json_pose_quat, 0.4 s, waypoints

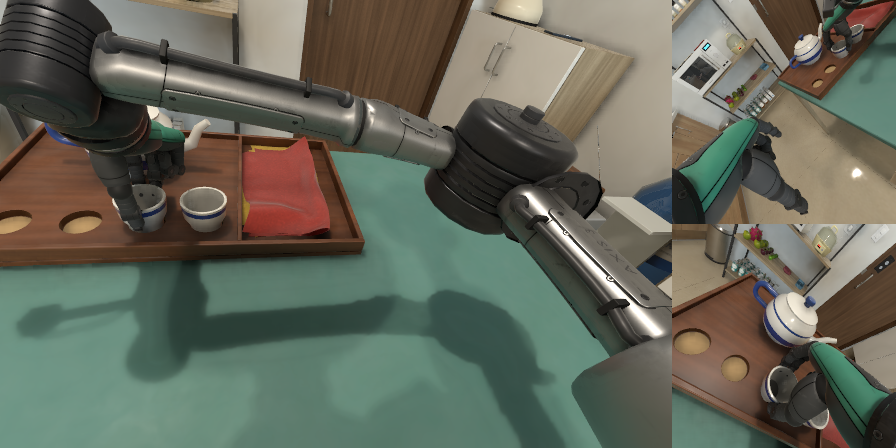R 621 -13 48, 0 -2 -100, 97 -25 0, 46, tips 15 14 124, 24 75 125, 6 75 125, -10 43 55, -22 42 51. L 510 390 153, 1 -1 -100, -86 50 -1, 69, tips 15 11 123, 15 -103 124, 6 -44 75, -10 -40 66, -21 -39 59. Base. Head -29 20. Camera 257 -45 323, 62 -45 -64, -44 -88 19
{"right": {"position": [0.621, -0.013, 0.048], "rotation": [0.008, 0.791, 0.612, -0.006], "gripper": 0.046, "thumb": [0.015, 0.014, 0.124], "index": [0.024, 0.075, 0.125], "middle": [0.006, 0.075, 0.125], "ring": [-0.010, 0.043, 0.055], "little": [-0.022, 0.042, 0.051]}, "left": {"position": [0.510, 0.390, 0.153], "rotation": [0.002, -0.498, 0.867, -0.005], "gripper": 0.069, "thumb": [0.015, 0.011, 0.123], "index": [0.015, -0.103, 0.124], "middle": [0.006, -0.044, 0.075], "ring": [-0.010, -0.040, 0.066], "little": [-0.021, -0.039, 0.059]}, "base": [0.000, 0.000, 0.000], "head": [-0.499, 0.352]}

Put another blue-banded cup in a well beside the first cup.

{"right": {"position": [0.620, -0.014, 0.046], "rotation": [0.004, 0.791, 0.612, -0.005], "gripper": 0.031, "thumb": [0.016, 0.024, 0.123], "index": [0.024, 0.070, 0.125], "middle": [0.006, 0.071, 0.124], "ring": [-0.010, 0.044, 0.055], "little": [-0.021, 0.041, 0.051]}, "left": {"position": [0.509, 0.391, 0.152], "rotation": [0.003, -0.498, 0.867, -0.001], "thumb": [0.015, 0.011, 0.124], "index": [0.015, -0.104, 0.124]}, "head": [-0.497, 0.352]}
